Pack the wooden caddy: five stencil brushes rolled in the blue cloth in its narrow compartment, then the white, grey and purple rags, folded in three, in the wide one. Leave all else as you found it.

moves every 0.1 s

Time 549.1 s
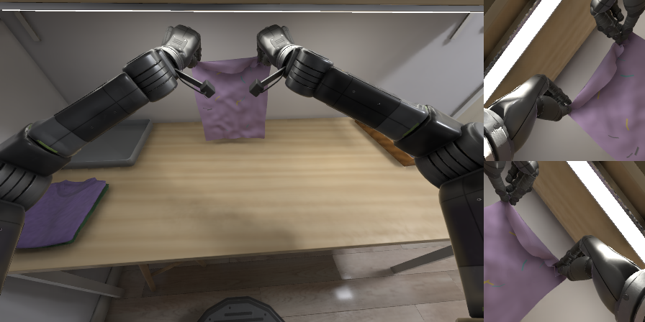C547 R517539392493553584458422546000t513539625i521545624m504551627r488547622l472549609e595551298 L468539388493553585467579448000t515463625i522450626m503450625r488453622l472451609e403558289 E497536

hold
hold
hold
R500505496499501501500 L500505496499499499500
R501511492498501501500 L500511492498499498500e497503498
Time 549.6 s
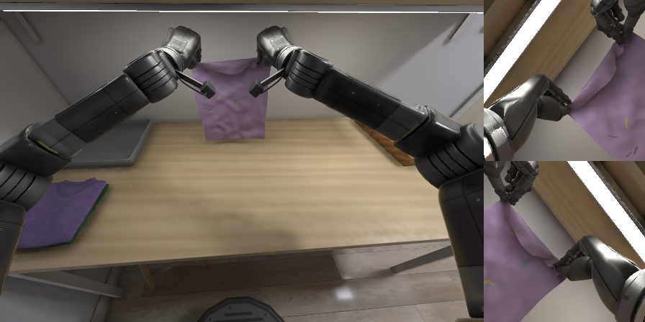C547 R517540392493553584459422546000t513539625i521545624m504551627r488547622l472549609e595552298 L468540388493553584467579448000t515463625i522450626m503450625r488453622l472451609e403558289 E497536

R502514482496501501500 L500514482496499499500
R503513473496501500500 L501512473496500499500
R503511466495500500500 L503511466495500500500
R503512464494500499500 L503512465494500500500
R503514466493500499500e514498491 L503514467493500500500
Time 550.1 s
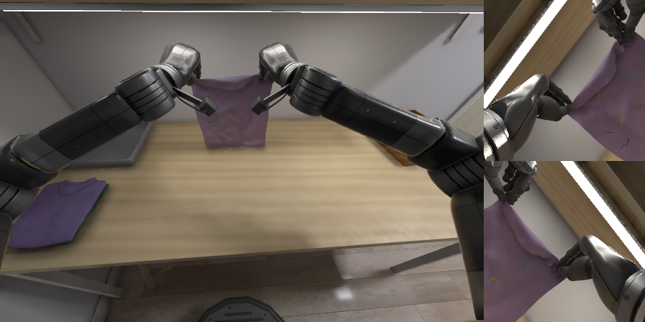C546 R518547379493559580460425552000t513539625i521545624m504551627r488547622l472549609e601554295 L469547375493559580469575442000t515463625i522450626m503450625r488453622l472451609e398560286 E497536

R503519469492500499500e512498492 L502519469491500499500
R502522471490500499500 L502521470490500499500
R502523473489500499500 L502523472489500499500e493501494
R502523473489500499500 L503523473489500499500e494500495
R502524473489500499500 L502524473489500499500
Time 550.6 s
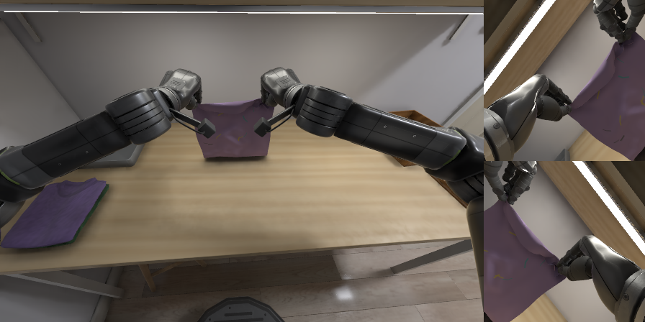C546 R519559364494572569459436564000t513539625i521545624m504551627r488547622l472549609e606554292 L470559360495573568470564429000t515463625i522450626m503450625r488453622l472451609e394562283 E497536

R502525472489500499500 L502525473489500500500
R502524473489500499500 L502525473489500500500
R502524474489500499500 L502524473489500499500
R502525473488500499500 L502524473489500499500
R502525473488500499500e505501496 L502524473489500499500
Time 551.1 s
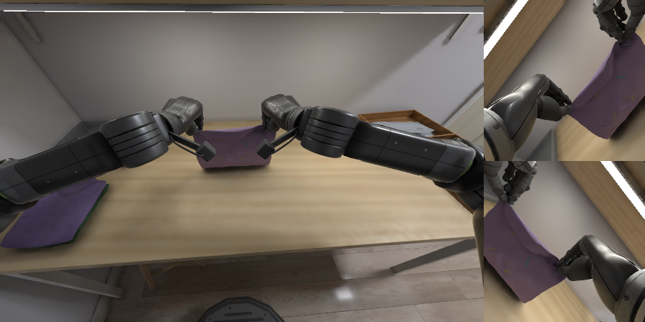C546 R520573350495584554458450575000t513539625i521545624m504551626r488547622l472549609e609556289 L471572347496584554471551419000t515463625i522450626m503450625r488453622l472451609e392564280 E497536

R502525473489500499500e504501496 L502525473488500500500
R502524474489500499500 L502525474488500499500
R502525474489500499500 L502525474489500499500
R502526474488500499500 L502526474489500499500e498505497
R502525474488500499500 L502525474488500500500
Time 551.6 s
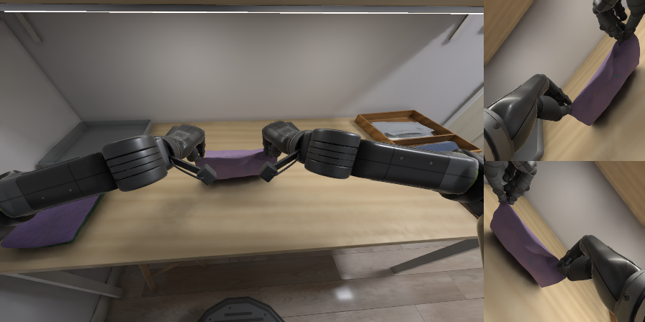C546 R521586338497593537457465583000t513539625i521545624m504551626r488547622l472549609e612558288 L472586334497593537471535411000t515463625i522450626m503450625r488453622l472451609e390568279 E497536

R502526474488500499500 L502526474487500499500
R502526475488500499500 L502526475488500499500
R502526475488500498500 L502526475488500499500
R502525475488500498500e500504499 L502526475488500499500
R502525475488500499500e502504498 L502525475488500499500
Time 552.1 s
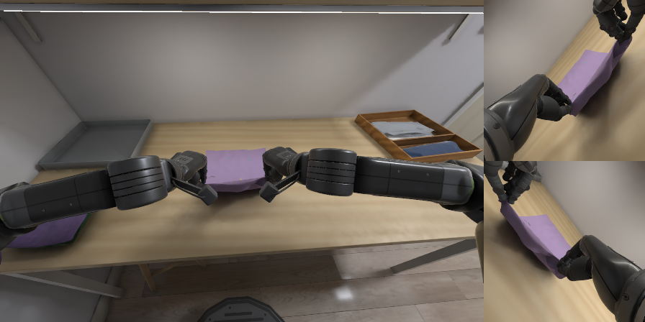C546 R522599325499598518457483589000t513538625i521545624m504551626r488547622l472549609e613562286 L473599321499598518472517405000t515463625i522450626m503450625r488453622l472451609e390572277 E497536

R502525475488500499500 L502525475488500499500
R502523478489500499500 L502522478489500500500
R501520480491500499500 L502520480491500500500
R501516485493500500500 L501515484493500500500
R501512487494500500500 L501512487494500499500
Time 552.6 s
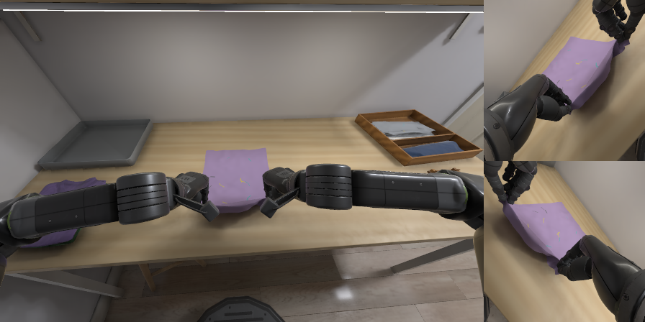C546 R523609315500600502457498590000t513538625i521545624m504551626r488547622l472549609e613565285 L474609311500600502472502404000t515463625i522450626m503450625r488453622l472451609e390576276 E497536

R501506493 L500506493
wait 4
L500499499
hold
hold
hold
R500499494499500500500 L500499495e499497500
R501500489 L501500490499500500500e499497500
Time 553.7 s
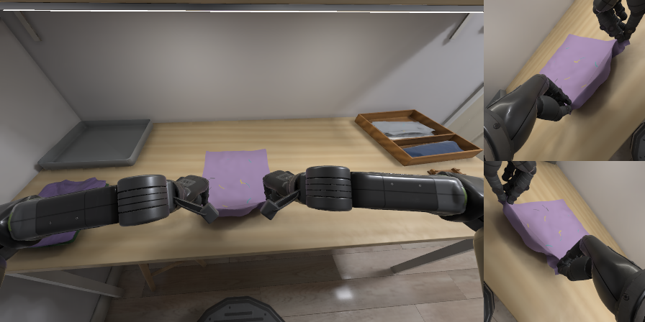C546 R523610314500600500457500590000t513538625i521545624m504551626r488547622l472549609e614566285 L474610309500600500472500404000t515463625i522450626m503450625r488453622l472451609e389577275 E497536

R501500486499500500500 L501500486
R501500486499500499500 L501500486498500500500
R501500486498500499500 L501500486
R501500487 L501500487
R501501489499500500500 L501501489499500500500
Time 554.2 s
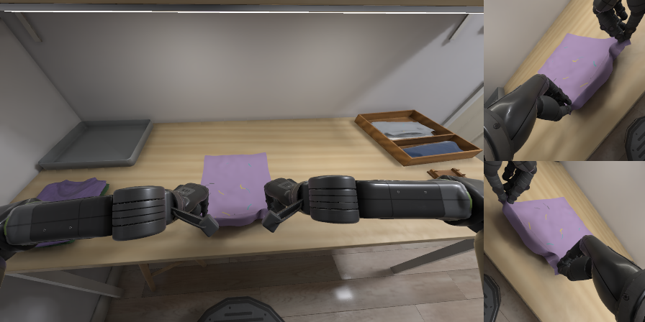C546 R524611307501600497457503590000t513538625i521545624m504551626r488547622l472549609e614566284 L475611303500600498472498404000t515463625i522450626m503450625r488453622l472451609e390577275 E497536

R500503492499500500500 L500503492
R500507496 L500507496
R500510501 L500510500
R500512503 L499512503
R499512503 L499512504
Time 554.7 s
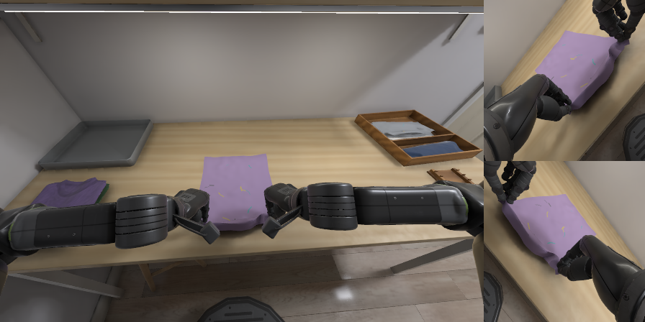C546 R524615306501600496457504590000t513538625i521545624m504551626r488547622l472549609e614568284 L475615302500600497472497404000t515463625i522450626m503450625r488453622l472451609e389579274 E497536

R499511502 L500511503
R500509502 L500509502
R500505501
L500501500
hold
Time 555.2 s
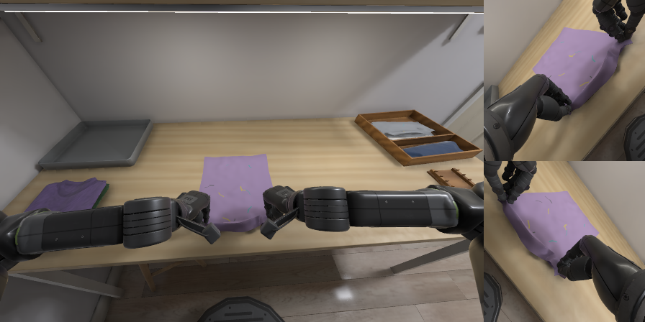C546 R524619307501600496457504590000t513538625i521545624m504551626r488547622l472549609e614571284 L475619303500600497472497404000t515463625i522450626m503450625r488453622l472451609e389581273 E497536

hold
R500497500t502511496i500499499m500497498r500502500l500502501 L499497500t501489496i499504498m501500499r499498500l500498500
R501496500501500500500t502499499i500511503m500508500r500508500l498511502 L499496500t501501499i500493501m500490501r499492500l498490501
R501495501t502485500i502524503m500516500r498526502l499522501 L499495500t501513500i500480501m501484501r499474502l499479501
R501495500t502481500i501525502m500519500r499525500l500523500e502494500 L499495500501500500500t501517500i500477501m500482500r500475500l500478500
R501495501501500500500i500520499m500514499r500518499l502515499 L499495500t500516500i499481499m500486499
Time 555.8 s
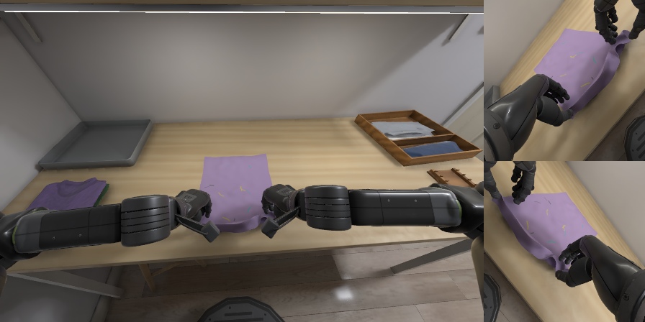C546 R524618307501600497457503590022t515527625i522564627m504565626r486568623l471569610e614570283 L474617303500600497472497404022t515473625i521435627m504435626r487432623l471432610e389581273 E497536

R501495500m500510499l501508499 L498496500i500490498m500491499l501491499
R501497500i499505499l501504499 L499497500i500496499m500495500l501496499
R501497500 L499497500t500501500
Ll501499500
R500498499 L500498499501500500500
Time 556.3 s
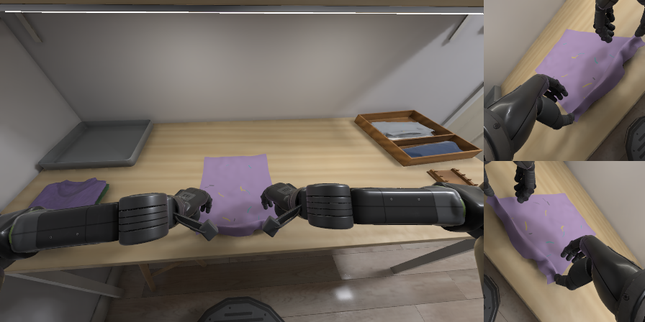C546 R525617308501600498457502590040t515519625i521574625m504575625r487575622l472577609e615569283 L474616304500600498472498404040t515481624i521426625m504426625r487426622l472423609e388580273 E497536

hold
hold
hold
R500491502501501500500 L499492502
R501484506502501500500 L498484505501499500500
R500482515502502501500 L497482514502498500500
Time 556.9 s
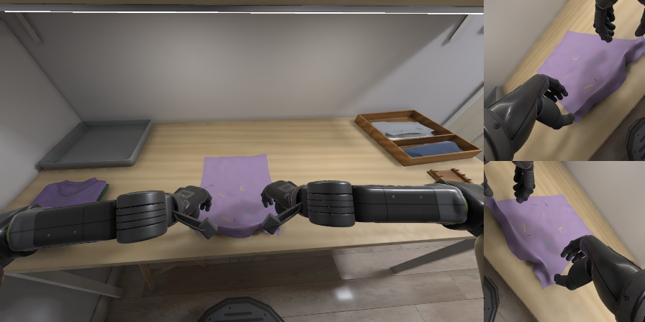C546 R525614309501600499457501590040t515519625i521574625m504575625r487575622l472577609e615567284 L473614305500600499473499404040t515481624i521426625m504426625r487426622l473423609e388579273 E497536

R500487523501502501500 L497487523502498500500
R499493532501503500500 L496493533501497500500e502492506
R499498537501503500500 L496497538501497500500
R499501540501503500500e492498508 L496501540501497500500
R499501541501503500500 L496501540501497500500
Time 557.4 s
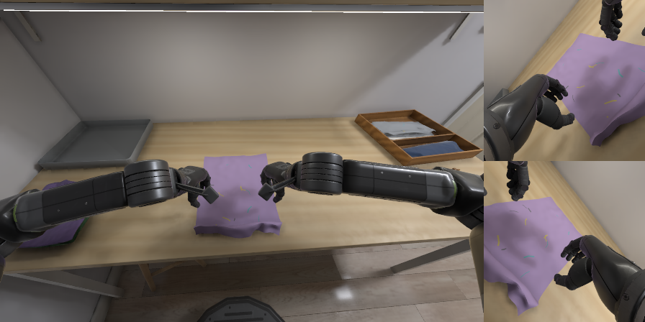C546 R524611324500600500461500592040t515519625i521574625m504575625r487575622l472577609e612565286 L472611320500600500477500403040t515481624i521426625m504426625r487426622l473423609e390576276 E497536

R499500540501503500500 L496500540501497500500
R499501539501503501500 L496501539501497500500
R499503537501503501500 L496503536501497500500
R499506532 L497507531
R499512523501501500500 L497512523
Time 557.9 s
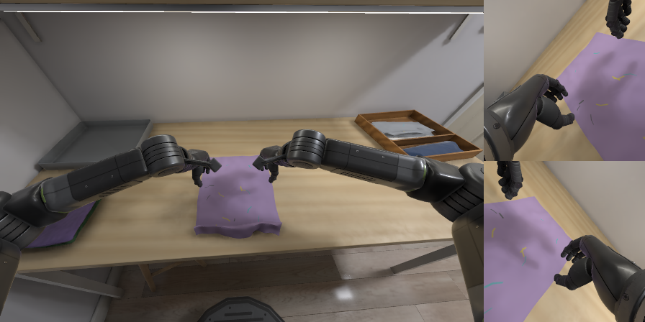C546 R524613343499600501466499594040t515519625i521574625m504575625r487575622l472577609e607566291 L470612339500600501481501402040t515481624i521426625m504426625r487426622l473423609e394576280 E497536

R500517514 L499518514501499499500
R500520506e496507501 L499520506
R500518502 L500518502
R500514501 L500514501
R500511500 L500510500
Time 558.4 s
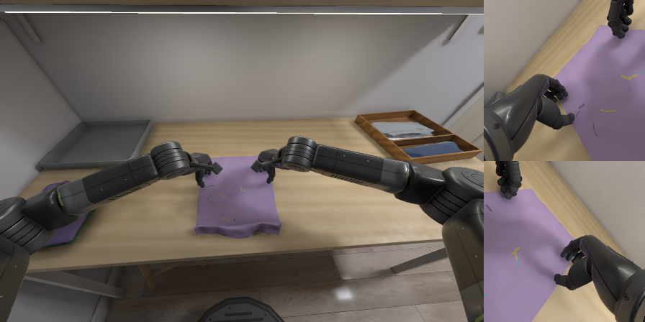C546 R524621348500600501466499594040t515519625i521574625m504575625r487575622l472577609e605570291 L469621343501600501482501402040t515481624i521426625m504426625r487426622l473423609e396581279 E497536

R500505500 L500505500
hold
hold
hold
Rt500507500i500495500m500495500r501495500l500495500 Lt500495500i500505500m500505500r500505500l500505500
hold
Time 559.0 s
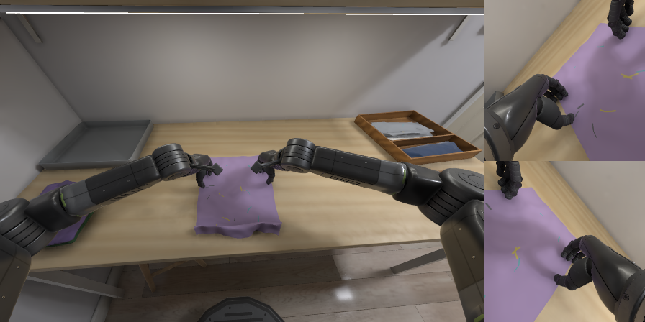C546 R524623348499600501466499594039t515519625i521573625m504574625r487574622l472576609e605571292 L469623344501600501482502402039t515481624i521427625m504427625r487427622l473424609e396581280 E497536

Ri500495500r500495500l500495500 Li500505500m500505500r500505500l500505500
Rt500506499i500495500m500495500r500495500l500495500 Lt500495500i500505500m500505500r500505500l500505500
Rt500506499i500495500r500495500l500495500 Lt501495500i500505500m500505500r500505500l500505500
R500502500i500495500m500495500r500495500l500495500 Lt501495500i500505500m500505500r500505500l500505500
Ri500495500m500495500r500495500l500495500 Lt501494500i500505500m500505500r500505500l500505500
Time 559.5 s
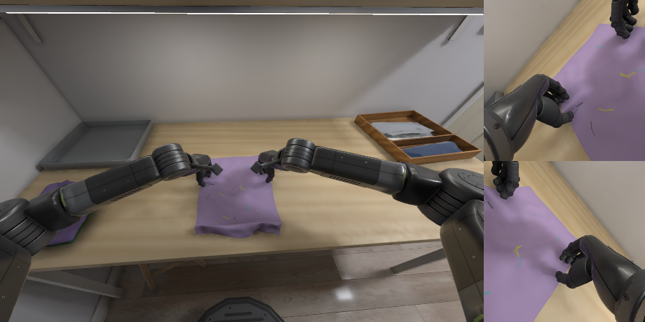C546 R524623348499600501466499594024t515526624i521565625m504566625r488565622l472568609e605571292 L469623344501600501482502402026t515476625i521435625m504435625r487435622l472433609e396581280 E497536

Rt500503500i500495500m500495500r500495500l500495500 Lt500494500i500505500m500505500r500505500l500505500
Rt501503500i500495500m500495500r500495500l500495500 Lt500494500i500505500m500505500r500505500l500505500
Rt501504500i500495500m500495500r500495500l500495500 Lt500494500i500506500m500505500r500506500l500505500
Rt501504500i500495500m500495500r500495500l500495500 Lt501494500i500506500m500505500r500506500l500505500
Rt500505500i500495500m500495500r500495500l501495500 Lt501493500i500506500m500505500r501506500l500505500
